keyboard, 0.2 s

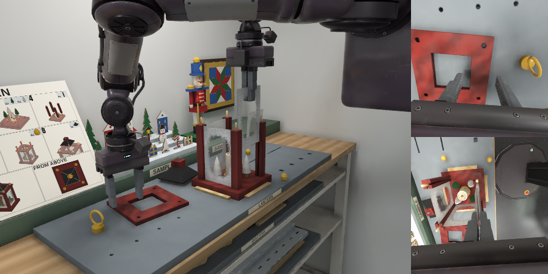R 106 123 851, 0 100 -1, 76 0 -65, 2. L -196 334 733, 0 100 0, -76 0 -65, 58. Base. Camera 391, -1 26 97, 100 3 0

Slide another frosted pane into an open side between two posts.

R> d1 f38 w1 x2
